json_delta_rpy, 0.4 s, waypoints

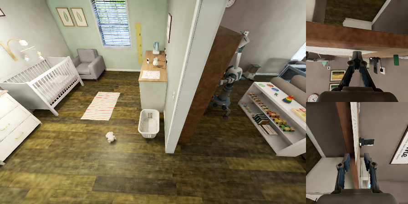R 599 -78 4, 95 30 -5, 5 0 100, 40. L 665 208 18, 45 -65 -61, 82 57 0, 0. Base. Camera 537 2338 1233, 33 -64 -69, -88 -47 1

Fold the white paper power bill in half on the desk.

{"right": {"position": {"x": 2.3, "y": 0.3, "z": -0.6}, "rotation": {"roll": 0.1, "pitch": 0.2, "yaw": 0.1}}, "left": {"position": {"x": -1.2, "y": -0.8, "z": -5.0}, "rotation": {"roll": 0.3, "pitch": 0.5, "yaw": -0.2}, "grip": 0.01}, "base": {"forward": 0.0, "left": 0.2, "turn_left": 0.0}}
